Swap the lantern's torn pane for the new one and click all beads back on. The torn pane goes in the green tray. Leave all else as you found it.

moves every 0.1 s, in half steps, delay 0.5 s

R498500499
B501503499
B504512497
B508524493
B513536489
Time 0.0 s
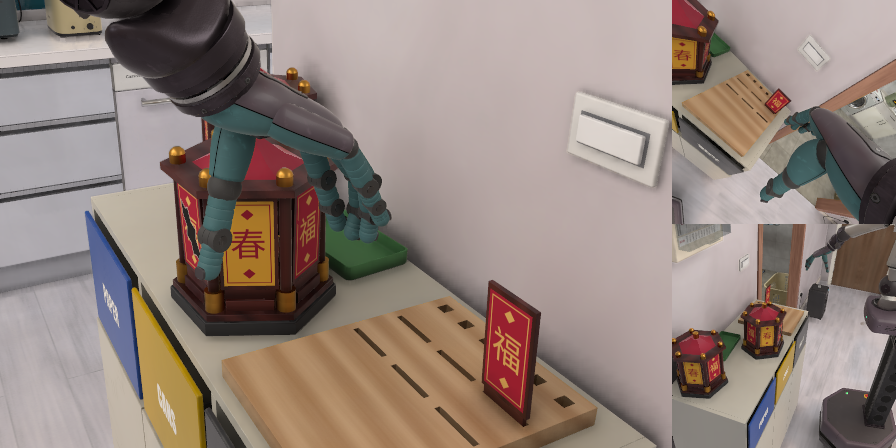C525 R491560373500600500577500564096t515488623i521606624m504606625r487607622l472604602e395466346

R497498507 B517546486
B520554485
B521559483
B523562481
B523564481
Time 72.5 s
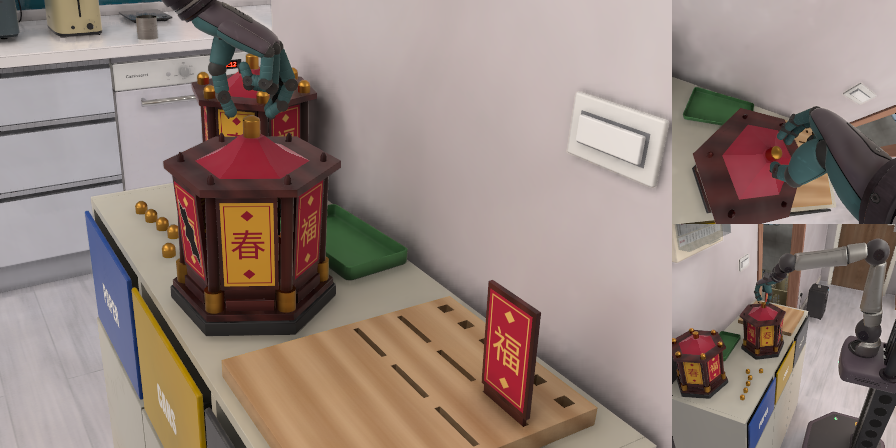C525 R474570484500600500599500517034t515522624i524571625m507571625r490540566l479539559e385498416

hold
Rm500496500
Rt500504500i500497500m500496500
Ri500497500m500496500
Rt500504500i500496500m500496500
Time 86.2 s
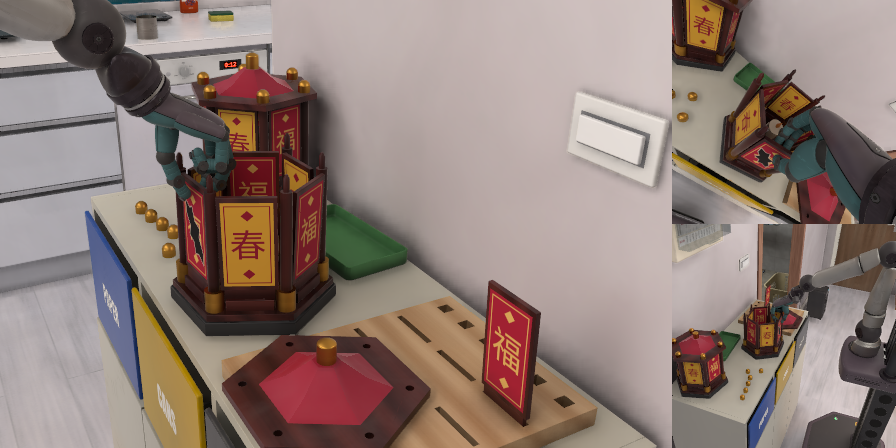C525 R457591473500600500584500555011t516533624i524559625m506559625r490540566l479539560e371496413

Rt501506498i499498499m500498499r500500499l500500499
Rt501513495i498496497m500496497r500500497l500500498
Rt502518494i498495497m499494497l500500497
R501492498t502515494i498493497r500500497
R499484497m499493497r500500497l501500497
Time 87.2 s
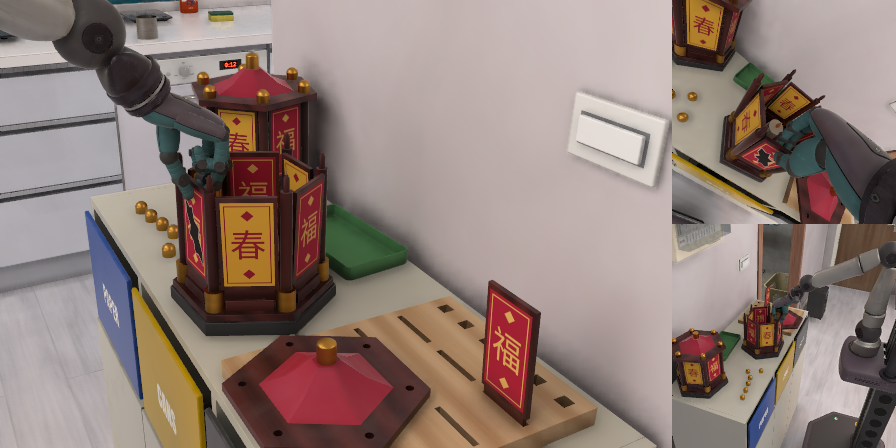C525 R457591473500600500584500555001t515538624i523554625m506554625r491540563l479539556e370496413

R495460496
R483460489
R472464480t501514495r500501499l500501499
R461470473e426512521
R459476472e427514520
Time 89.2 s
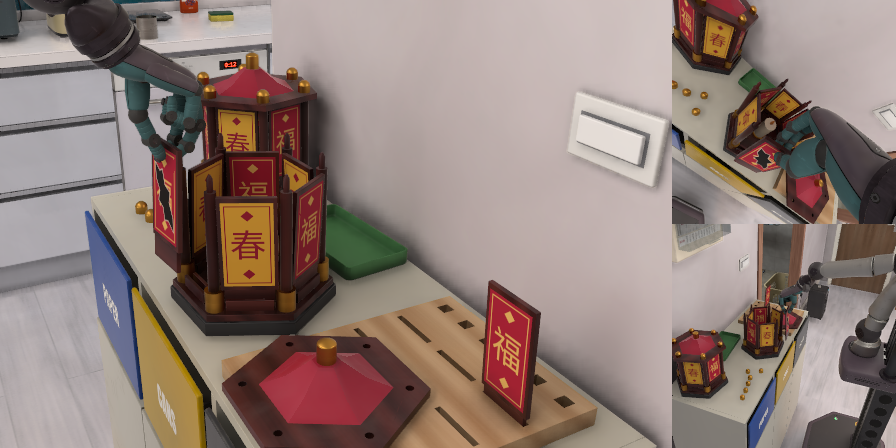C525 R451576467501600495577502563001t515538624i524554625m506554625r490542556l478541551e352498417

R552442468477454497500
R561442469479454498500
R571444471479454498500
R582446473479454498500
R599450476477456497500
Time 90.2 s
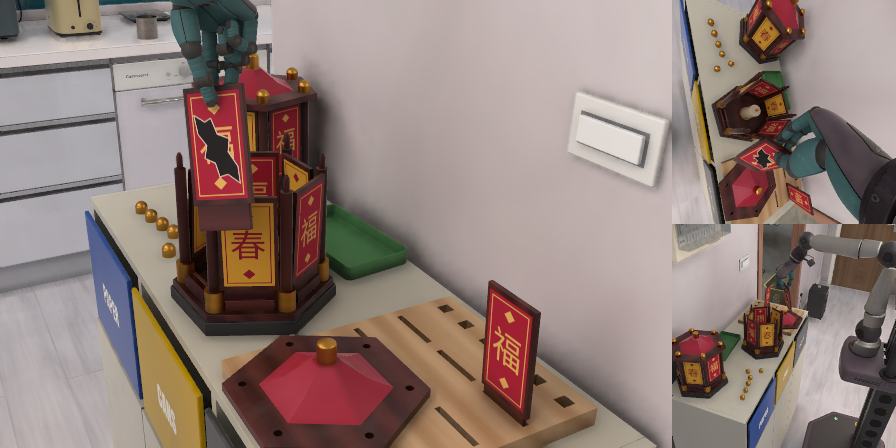C525 R471555455516594471528524593001t515538624i524554625m506554625r490542556l478541551e376496412

R627546548486474497500
R613564562488478497500
R589580578491480496500
R568588591491480496500
R542594602491480496500
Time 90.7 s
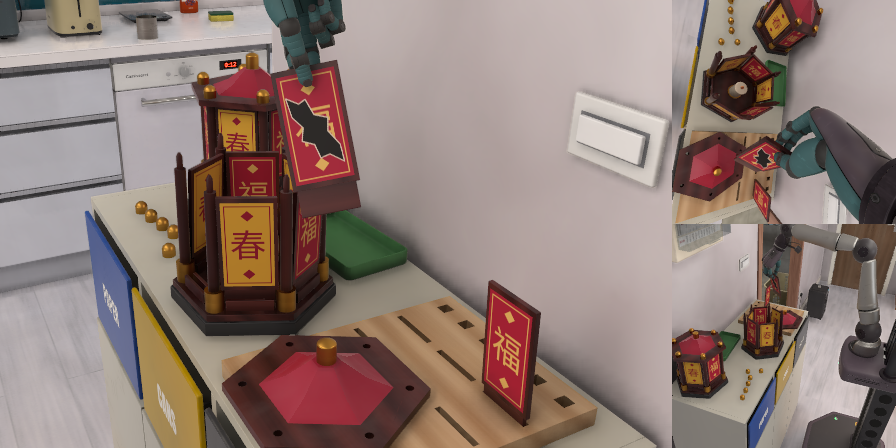C525 R498552456525590465504536593001t515538624i524554625m506554625r490542556l478541551e407504412

R521596611490480498500
R498594616490480498500
R479590619490480498500e525544565
R461582620491478496500
R448574621490478498500
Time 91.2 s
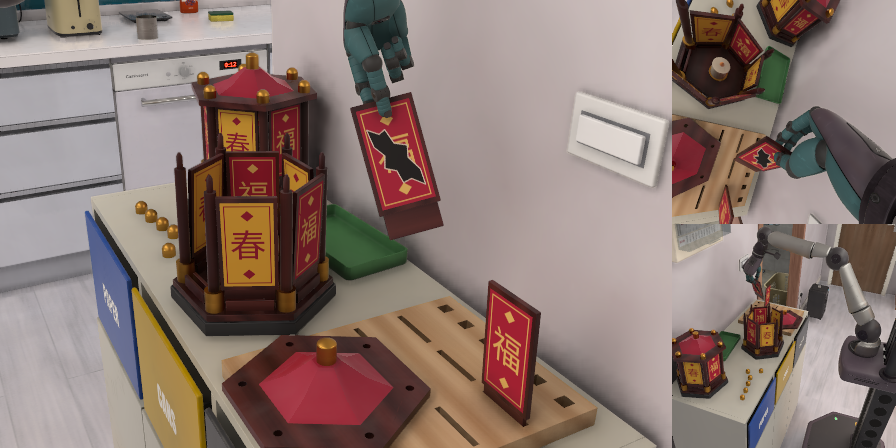C525 R516568473532587462490543590001t515538624i524554625m506554625r490542556l478541551e429518423

R435566620490478498500
R424558620490476498500
R417552617488474497500
R414542614488474497500
R423534598490476498500
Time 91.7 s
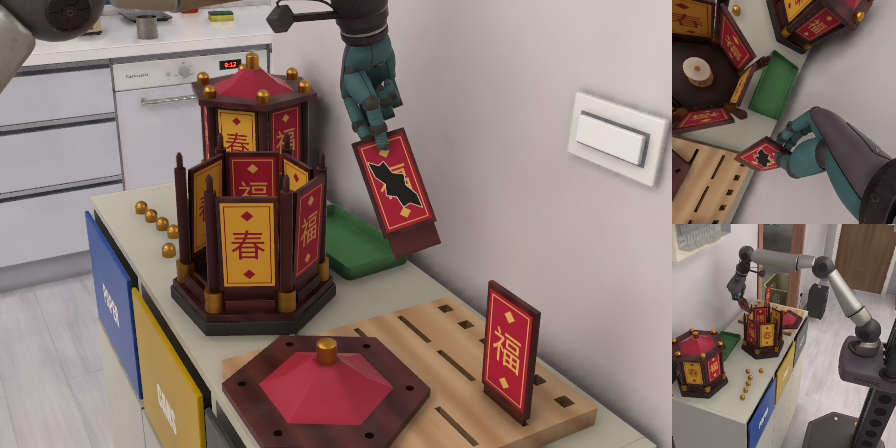C525 R513584493538584461480548585001t515538624i524554625m506554625r490542556l478541551e433526436

R436526577492480499500
R459514546494486500500
R478506521
Rt501513496i498492497r499501499
hold
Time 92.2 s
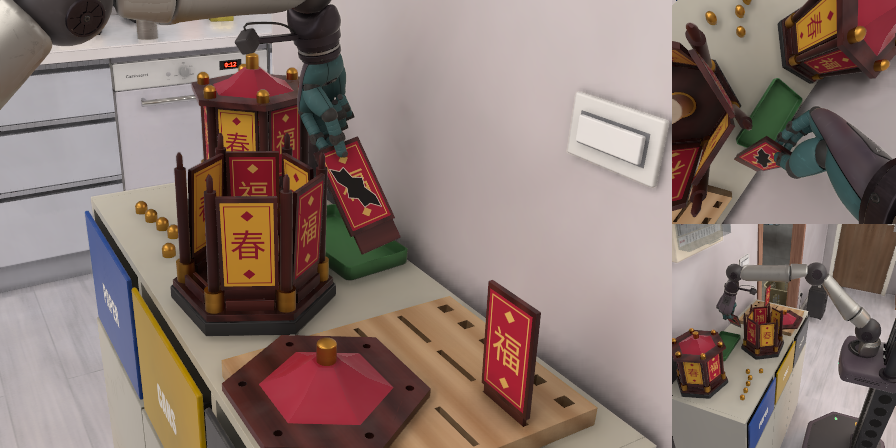C525 R498594516545580462467555577001t515538624i524554625m506554625r490542556l478541551e430530449

hold
hold
hold
hold
R497498497
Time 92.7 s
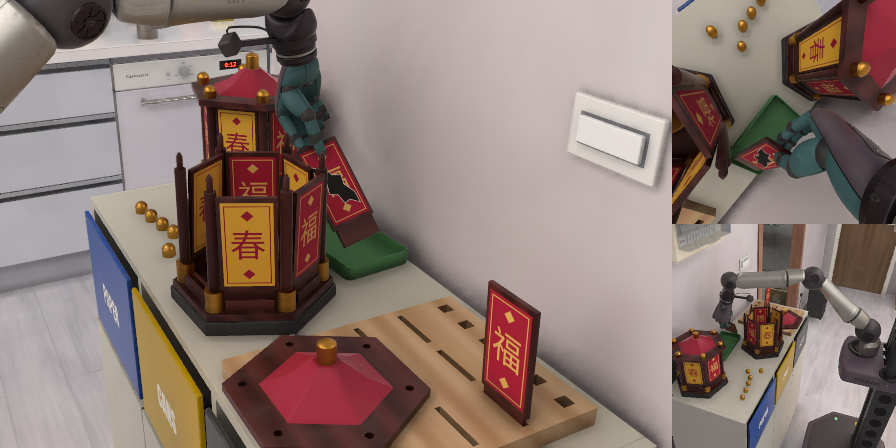C525 R493596522548579462463558573001t515537624i524553625m506554625r490543556l478541551e429532453

hold
hold
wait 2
R499510497t501512496i498494497m500495497
R499524497t501510497i499495498m500496498
R497536497t500508497
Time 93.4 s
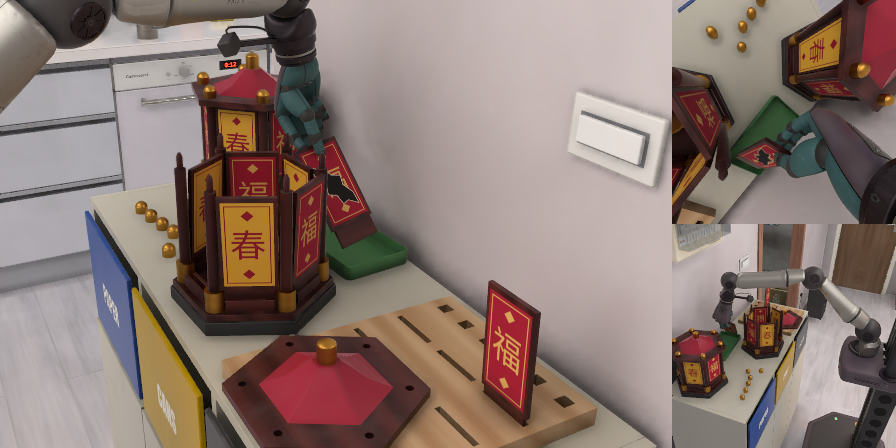C525 R493596523548579462463557573001t514537624i524553625m506554625r490543556l478541551e429532453

R499542497t500507498i499496499m500497499
R505540504503500499500t500507498
R514538514t501506499i499497499r500500501
R526534526504500502500m500498499l500500501
R530534536506500502500
R528536542507500503500i500498499r500500501
R518540544509500504500
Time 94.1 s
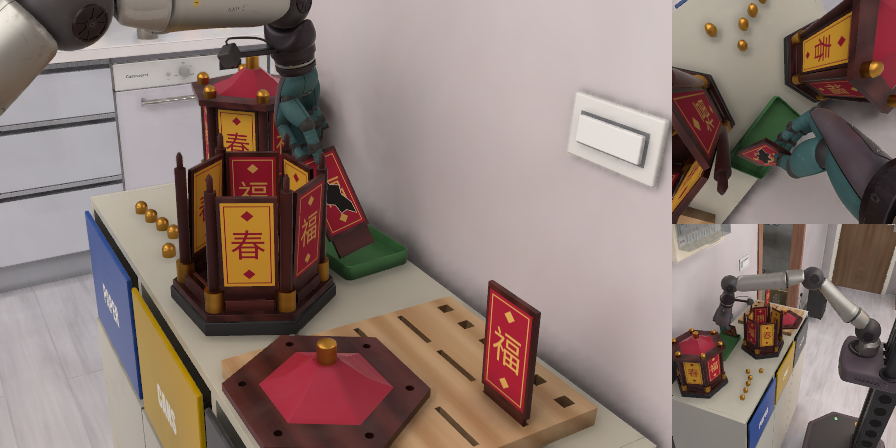C525 R493602523548579462463557573002t514536624i523553625m506554625r490543556l478541551e429533454

R505544541509500504500m500496498l501499501
R493550538511500505500t501505498r500499501
R489554532511500505500
R487556527511500505500t500504499m499496498
R489558521511500505500t500501500i500499500m500498499r500501500
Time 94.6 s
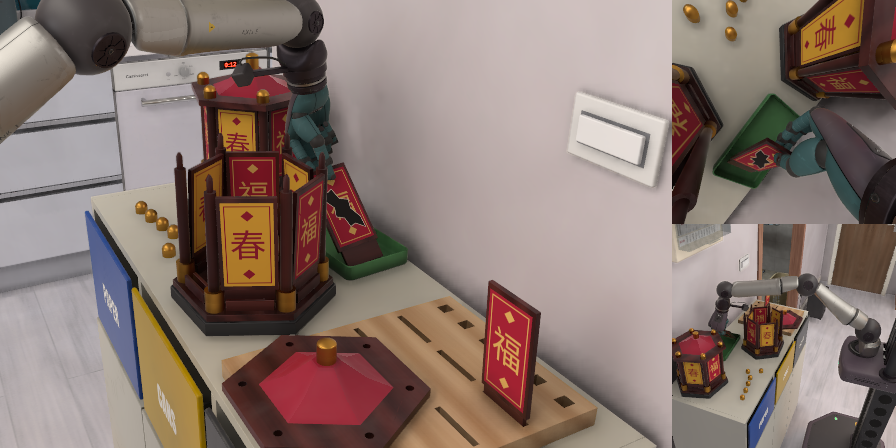C525 R498609529547581464462555575003t514537625i523553625m506555625r490543557l478541552e433543460

R489556517511500505500t500499501i500501500m500500499r500501499
R490554513511500505500t501497500i500502499m500502499
R492548510511500505500t501500500i499499499m500499499
R495534507t501499499i499501499m500500499
R497518501t502493500i500509500m500507499r500500502l500500501
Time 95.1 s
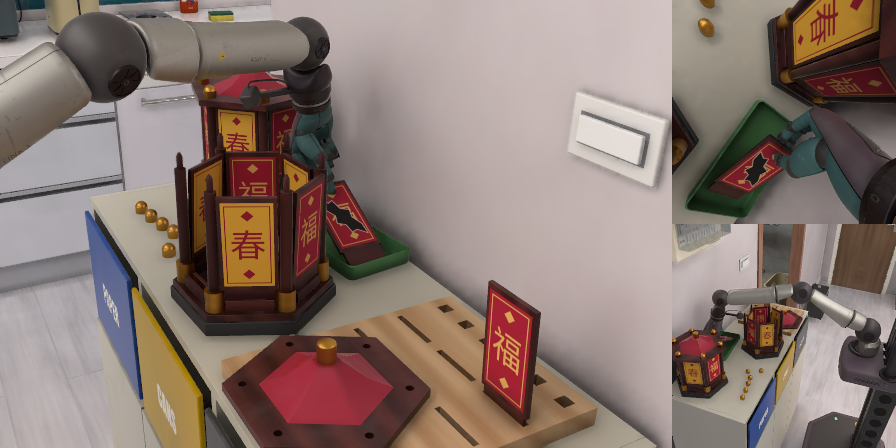C525 R496619537544584470461549578004t514536624i524554625m507557626r490542558l479540553e435550463

Rt503490499i500512499m499510498l500498503
Rt503491499i500510500m499511498r500497504l501498503
Rt501497500i500504500m499511500r500498504l501498503
Rt500501500m499509501r500500502l500500502
Ri500499501r500500502l500500502
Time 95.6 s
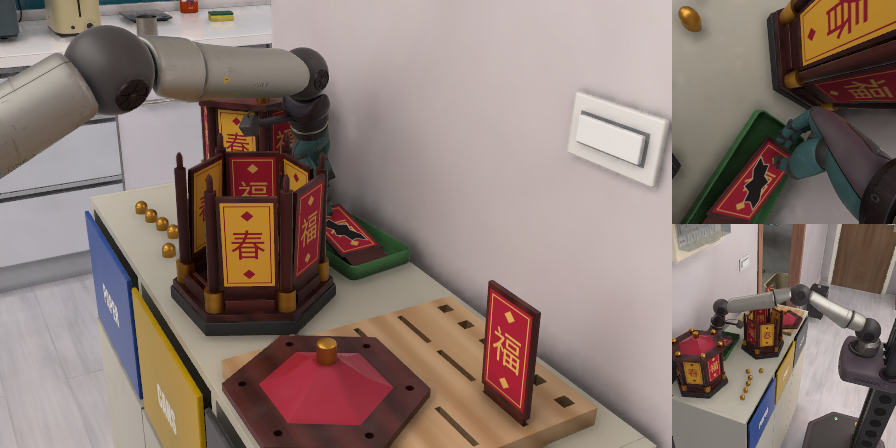C525 R495628540542587475460543581014t513532625i524559625m508561627r490542558l479540553e436553462

Rm500505501r500500502
Ri500499500m500503502r500500502l501500501
Rm501501502r500500502l500501501
Rm501500502
Rm501499501l500501501
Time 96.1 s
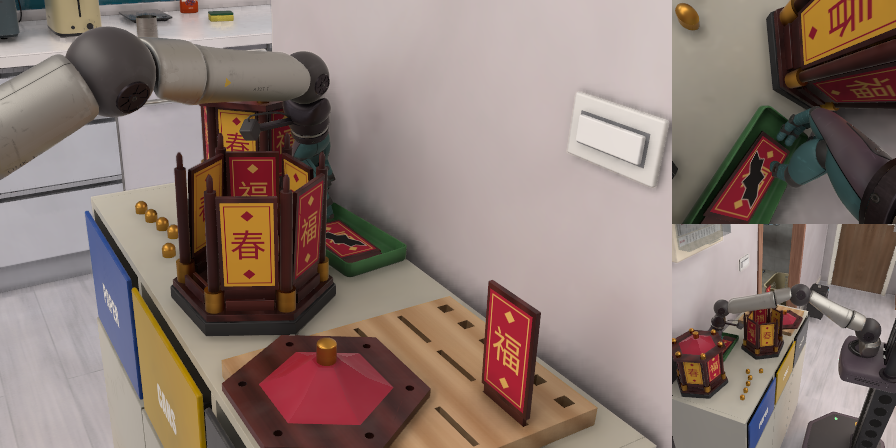C525 R495629540542588476459542581031t516524624i524569625m505572624r490541563l478538557e437553462

R499496497m501498500
R499478497
R499458497m500498499
R500438496m500498499
R501428492500502500500t500498500i500503500m500501499
R509418473504512502500
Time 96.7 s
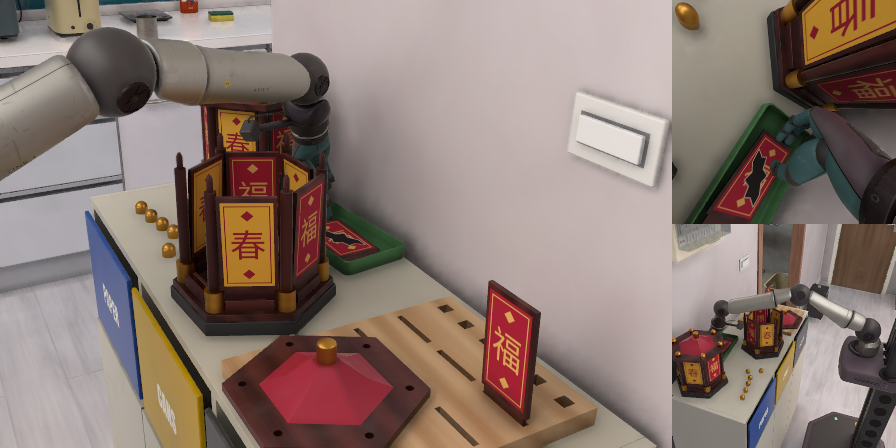C525 R495629540542588475459542581031t515525624i524568625m506572626r490540566l478539559e437553462

R518412451507522503500
R532410422512534503500
R546414400514540503500
R554424386516544504500e508434406
R559436379517546505500
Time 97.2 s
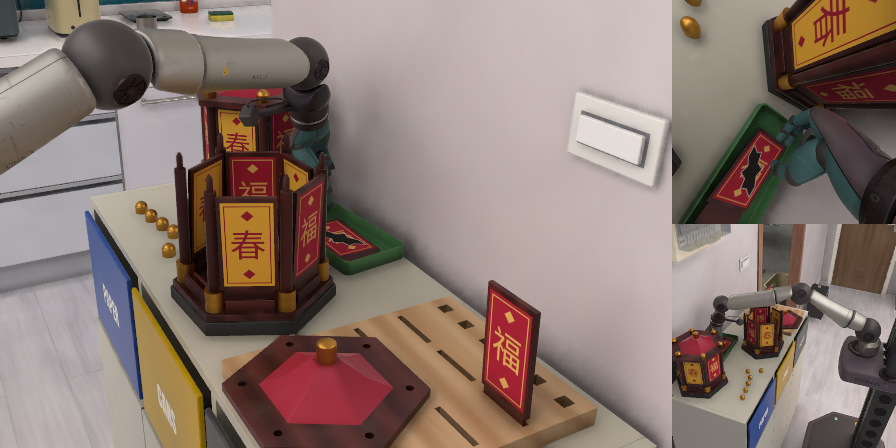C525 R495620539542587475460542581032t515524624i524570625m507570625r490540566l479539559e435549461

R560448376517548505500
R559456373518548503500
R557460372516548504500
R556462370516548502500
R554464369517550505500
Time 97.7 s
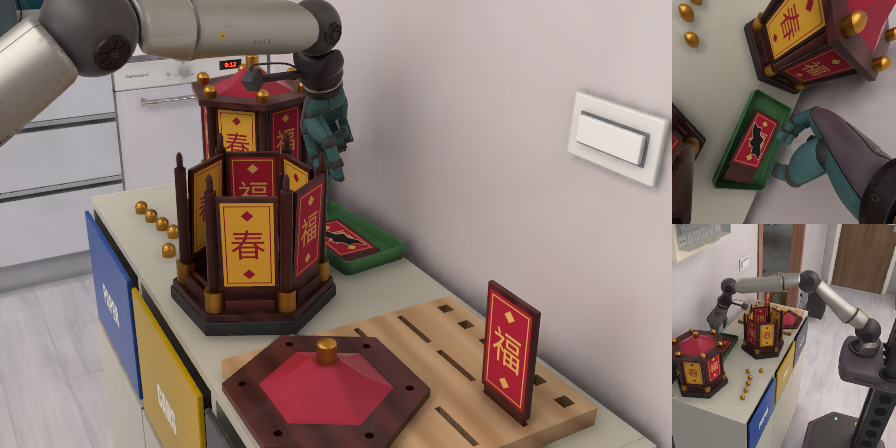C525 R502605524534590474479535591034t515523624i524571625m507571625r490540566l479539559e436535445

R551468365517550505500
R550470363517550505500
R549472360516548502500
R548472358516548502500
R545474354516548502500
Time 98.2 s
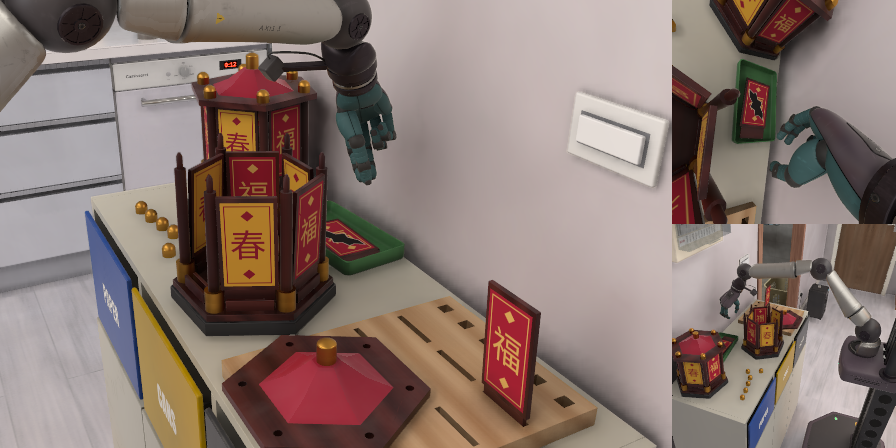C525 R513596500523594475509524597034t515523624i524571625m507571625r490540566l479539559e435526429

R544474352516548504500
R542476351517548505500
R540478350516546504500
R538482349516544504500
R537484349514542503500
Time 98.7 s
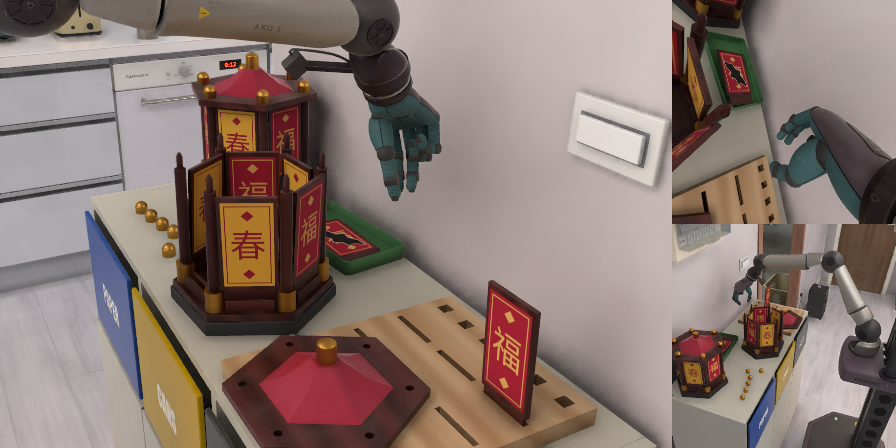C525 R523591474513597480540513591034t515523624i524571625m507571625r490540566l479539559e432520415

R534484350514542502500
R532486349516542502500
R531486353516544504500
R526490370514538503500
R520490394510532502500
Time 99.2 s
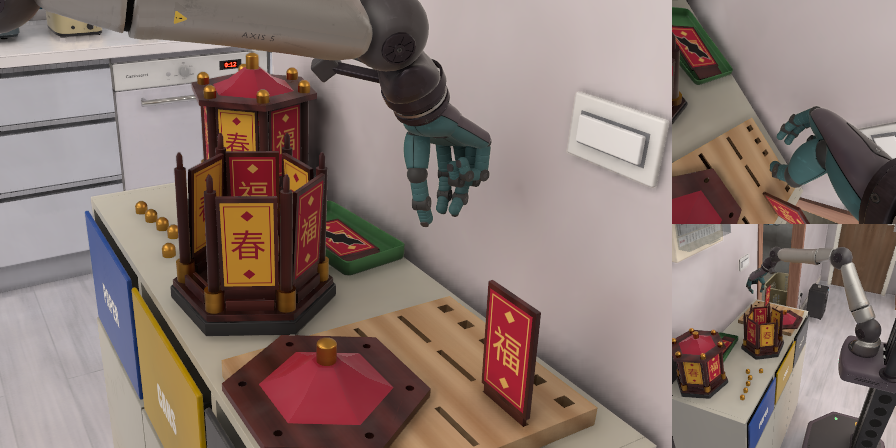C525 R531587445505599489566506575034t515523624i524571625m507571625r490540566l479539559e429519404

R511494431506520500500
hold
hold
R499498497500502500500
hold
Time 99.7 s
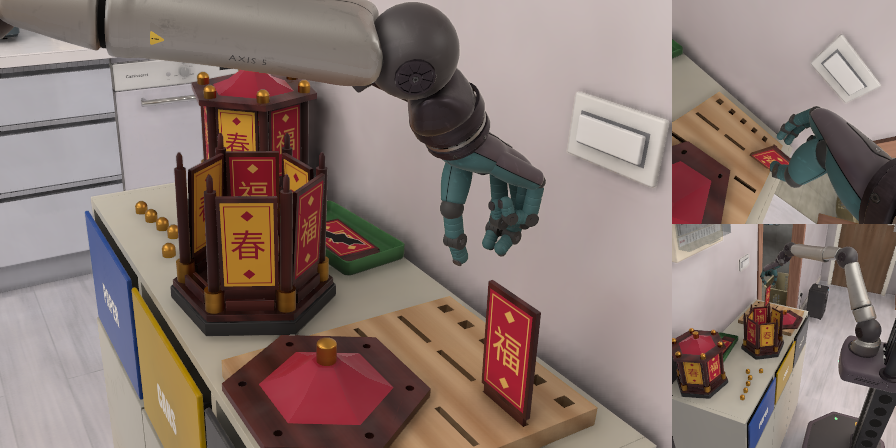C525 R538585418500600498584501555034t515523624i524571625m507571625r490540566l479539559e429521395

hold
R511508511
R524520521
R538534529
R541540532
R531544524500502500500
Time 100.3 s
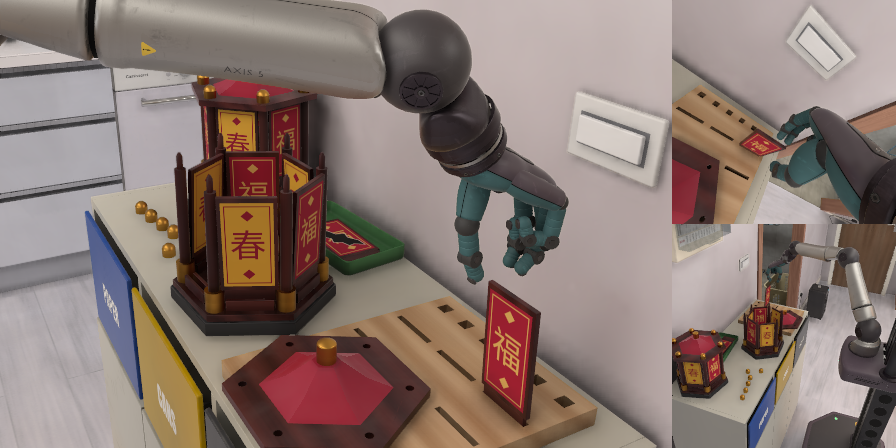C525 R539584411500600500587500549034t515523624i524571625m507571625r490540566l479539559e429521394

R517544516
R506544507
R501542503t500504500i500495500m499495500
R501532503m499491500
R503518503t500504500i500495500m500496500
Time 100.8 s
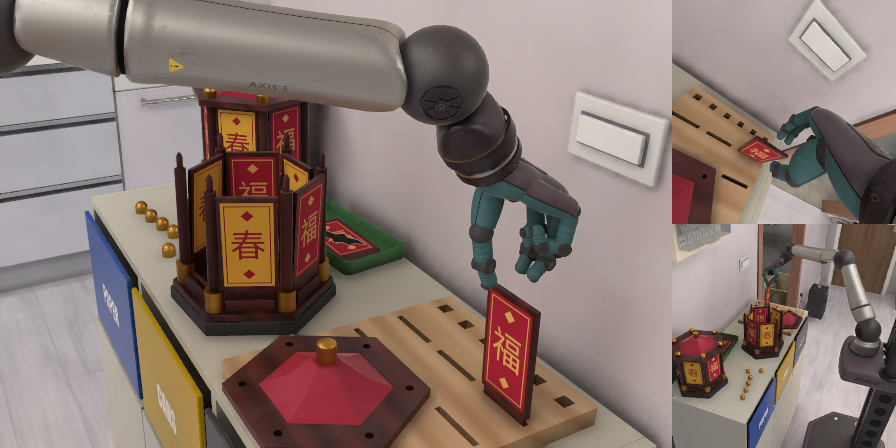C525 R545590416500600500587500549034t515523624i524571625m507571625r490540566l479539559e436527397

R505506504t500503500i500495500m500496500
R505500504t500503500i500496500
R503498503t499503500m500497500
Rt499503500
Rt500502500i500498500
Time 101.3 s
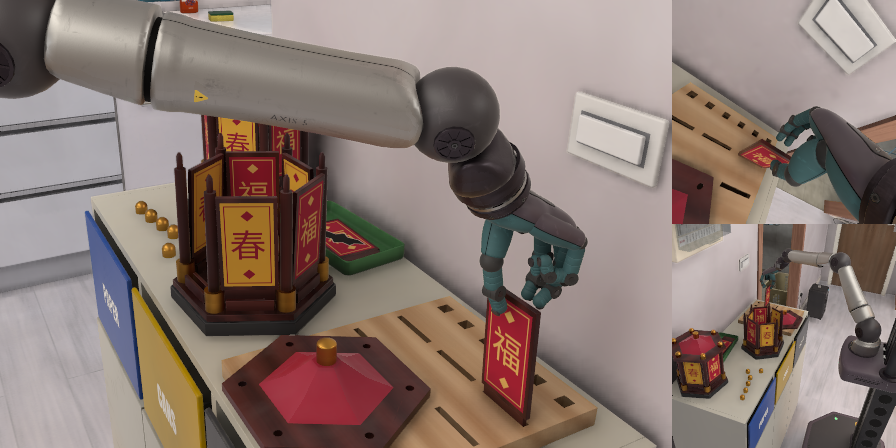C525 R547598417500600500588500548025t515526624i524567625m506565625r490540566l479539559e438529397

R497498501t500503500i500495500m500496500
Rt500504500i500495500
Ri500495500m500496500
Rt500504500i500495500m500496500
Rt500504500i500495500m500496500
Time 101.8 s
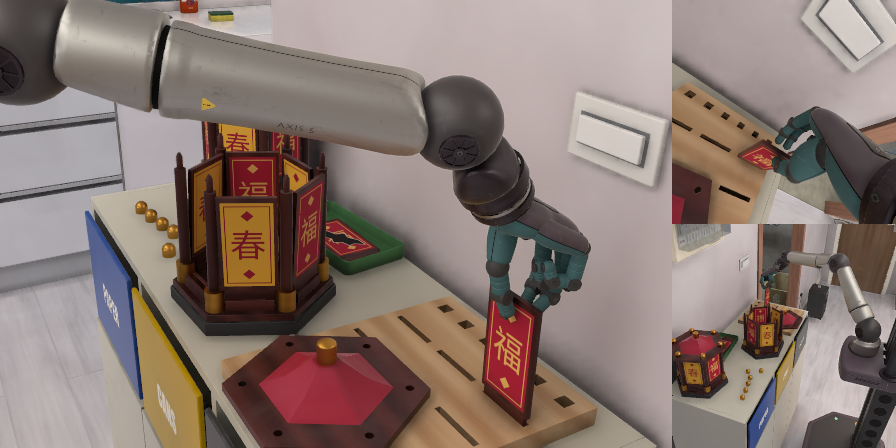C525 R548598418500600500588500548017t515530624i524562625m506562625r490540566l479539559e439530397

Rt500504500i500495500m500495500
Rt500499500i500499499m500495500
Rt500503499i499497499m500499500
Rt501510497i498495498m500498498r500500499l500500499
Rt502517495i498493498m500496497r500500497l501500497
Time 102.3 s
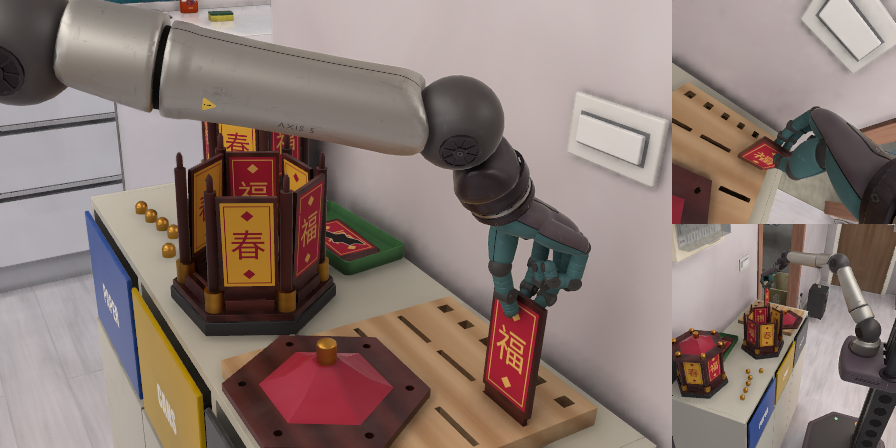C525 R548598418500600500588500548005t515535624i524555626m506556625r490540566l479539559e439530397

Rt502517494i498492497m499494496
R497490501i498491497m499493497r500500497l501501497
R497484501r500500497
R497476501l500500498
R496474498r500500497l500500498
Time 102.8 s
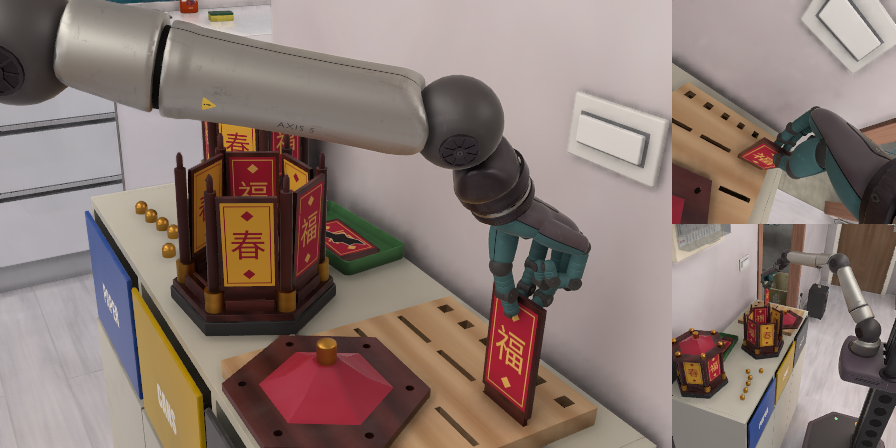C525 R548598418500600500588500548002t515536624i524553626m506554625r490540565l478539559e439530397

R496472498
R498470499r500501497l500501498
R497462501
R497458501
R497464501r499501499l500501498
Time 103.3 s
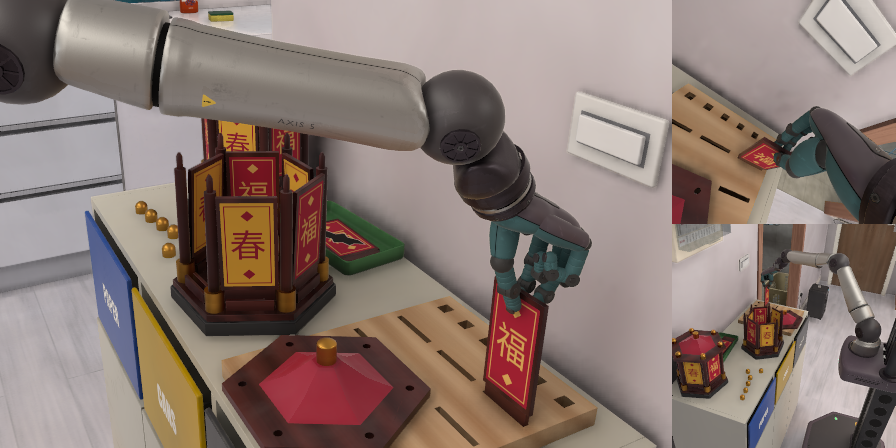C525 R548596418500600500588500548001t515537624i524553626m506553625r490540561l479540555e438530397

hold
hold
Rm500493496r500501499
hold
hold
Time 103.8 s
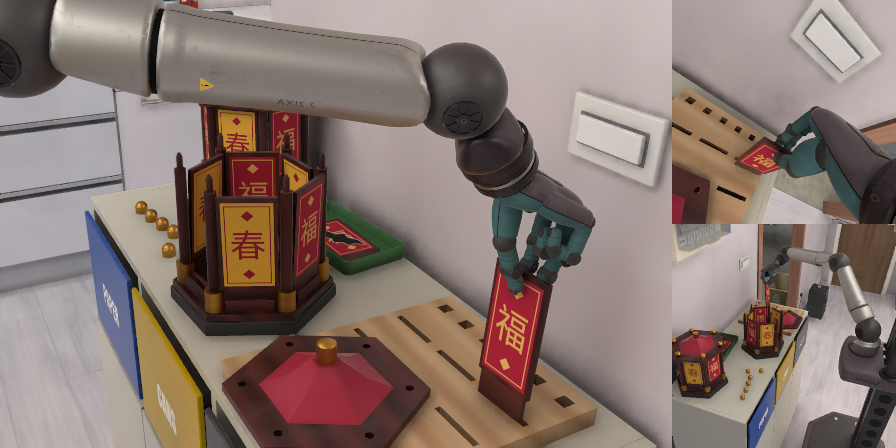C525 R548589418500600500588500548001t515537624i524553626m506554625r490541557l478541552e438529398

hold
hold
R495498502
hold
hold
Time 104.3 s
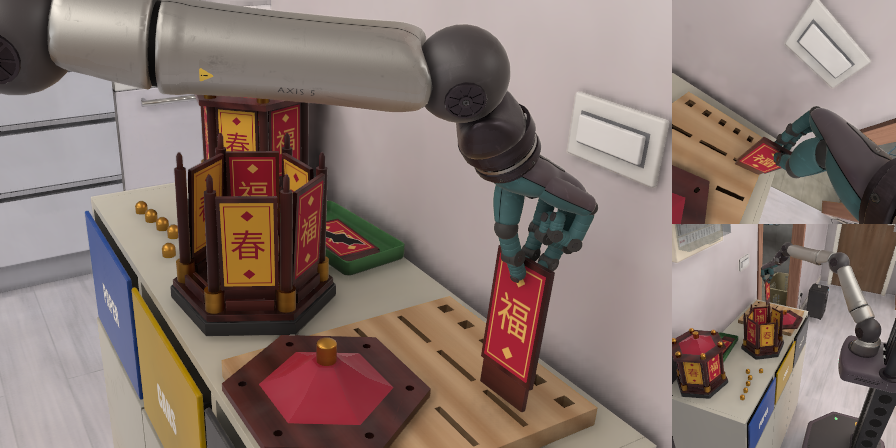C525 R548588418500600500588500548001t515537624i524553626m507554625r490543556l478542551e438529398

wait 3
Re501498513
Re502496527
Re503494540
Re503496545
Re502496546
Re505498545
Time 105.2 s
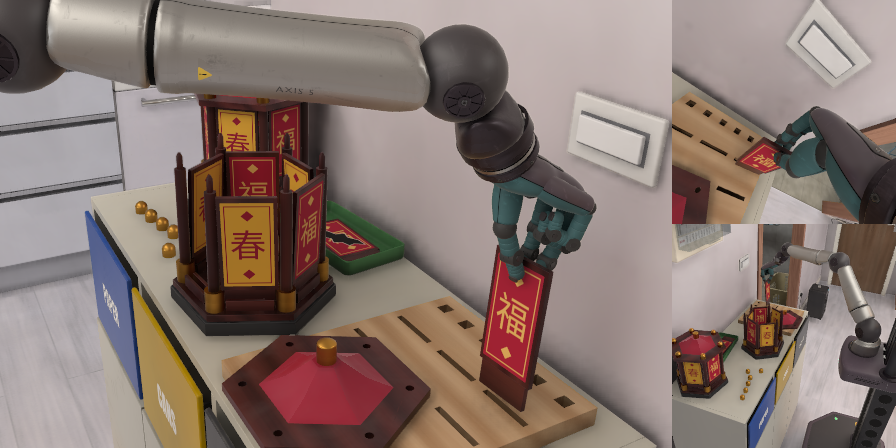C525 R548588418500600500588500548001t515537624i524553626m507554625r490543556l478542551e437528399

R496496500e503500545
R488480504e495492537
R478458506
R458428513
R434410518
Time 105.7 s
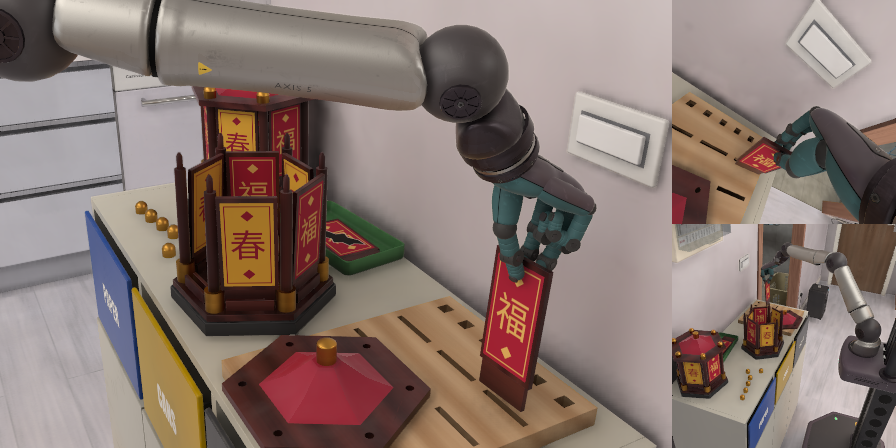C525 R548588418500600500588500548001t515537624i524553626m507554625r490543556l478542551e438527407

R409408525
R389416532
R374434537
R365450537
R359468537500498500500
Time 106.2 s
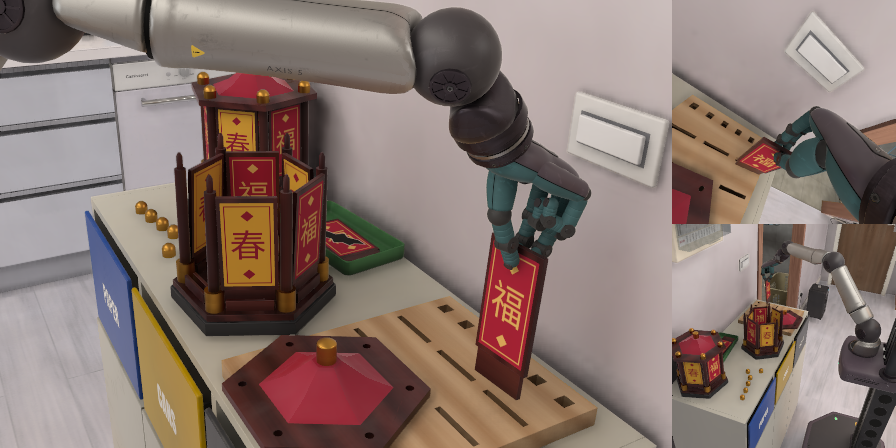C525 R543580420500600500588500548001t515537624i524553626m507554625r490543556l478542551e433522412

R357478536
R357488538
R356496540
R356502540502500501500
R356508540
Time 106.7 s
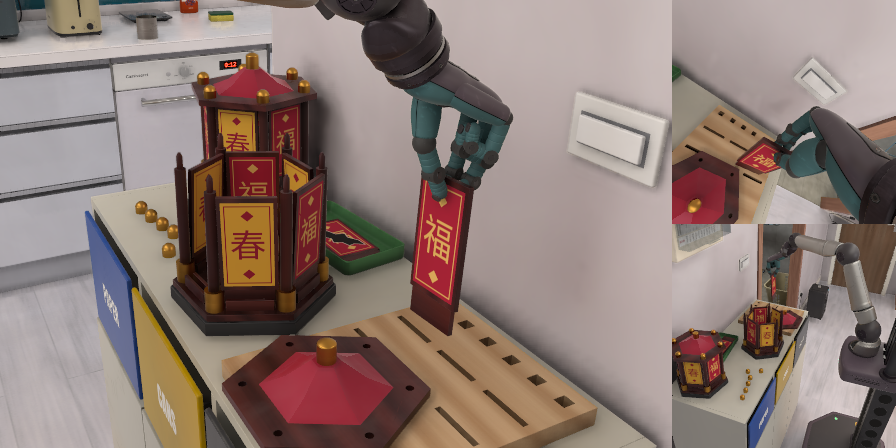C525 R523568425500600500588500548001t515537624i524553626m507554625r490543556l478542551e410505415

R357512543
R360516546502498501500
R363520554503498499500
R369522561
R378526575503498497500
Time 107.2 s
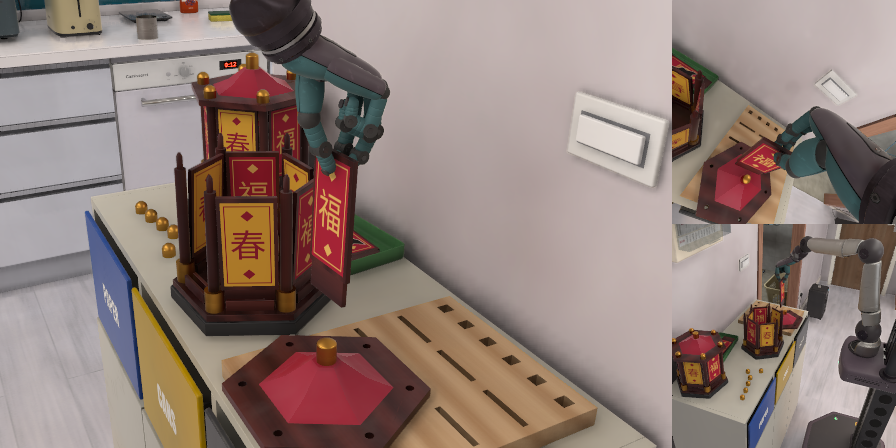C525 R496566433501600501588499548001t515537624i524553626m507554625r490543556l478542551e383497415

R392530588505498498500
R408536603506498496500
R423538609506498496500
R436536601
R450532583505498498500
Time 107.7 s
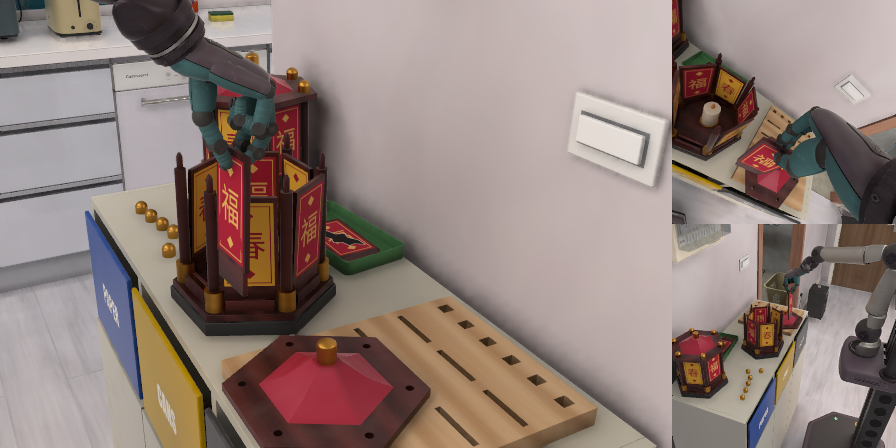C525 R467570445502600502587497549001t515537624i524553626m507554625r490543556l478542551e360497410

R466522555t502515495i498492497m498492496
hold
hold
hold
hold
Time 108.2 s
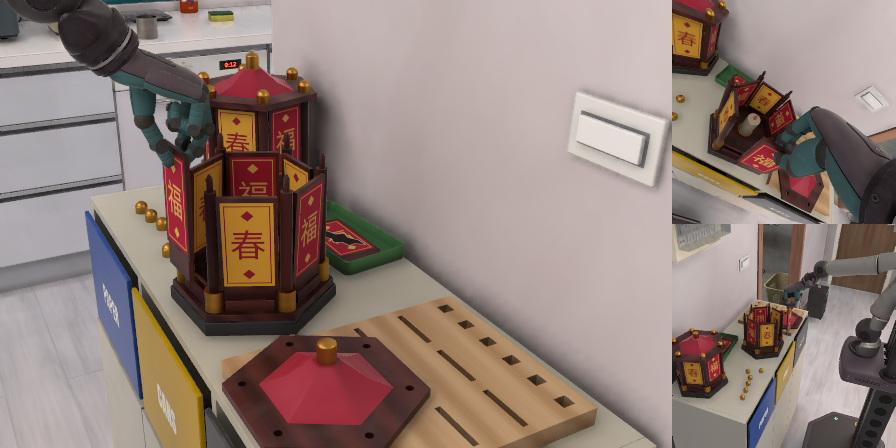C525 R452577464504600505587494550001t515537624i524553626m507554625r490543556l478542551e352499408

hold
hold
hold
hold
R503500497
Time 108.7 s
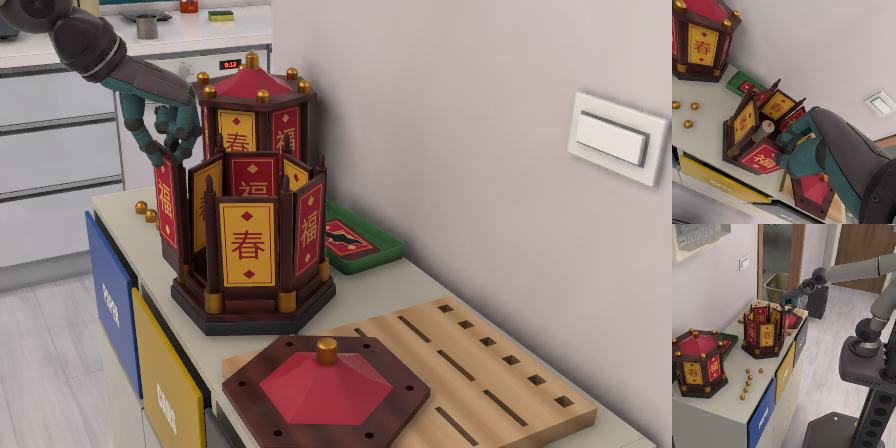C525 R449579468505600506586493550001t515537624i524553626m505553625r490543556l478542551e352499408

hold
Rm500493497
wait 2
R509504504500498500500
R518510509500494500500
R526516515502494501500
R528518516502494501500
